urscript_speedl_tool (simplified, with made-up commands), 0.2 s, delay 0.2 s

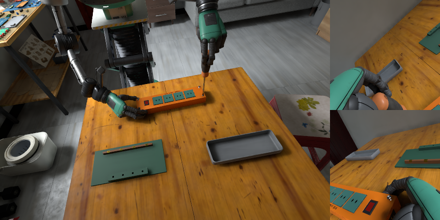R -159 533 477, 78 55 31, 37 0 -93, 68, tips 15 6 124, 23 90 125, 6 88 125, -10 43 56, -22 42 51. L 101 343 501, 2 100 -3, -8 3 100, 24, tips 14 -27 124, 23 -65 125, 6 -67 126, -10 -43 56, -21 -38 54. Base. Camera 1237, -8 77 64, 99 10 0

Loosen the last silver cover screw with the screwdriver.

right: speedl(in_tool([0.000, 0.000, 0.000, 0.00, 0.00, 0.00]), a=5)
right: rq_move(115)
right: set_thumb([0.000, 0.000, 0.000])
right: set_index([0.000, 0.000, 0.000])
right: set_middle([0.000, 0.000, 0.000])
right: set_ring([0.000, 0.000, 0.000])
right: set_little([0.000, 0.000, 0.000])
left: speedl(in_tool([0.003, -0.012, 0.000, -0.03, -0.11, -1.94]), a=5)
left: rq_move(230)
left: set_thumb([0.000, 0.000, 0.000])
left: set_index([0.000, 0.000, 0.000])
left: set_middle([0.000, 0.000, 0.000])
left: set_ring([0.000, 0.000, 0.000])
left: set_little([0.000, 0.000, 0.000])
set_base([0.000, 0.000, 0.00])
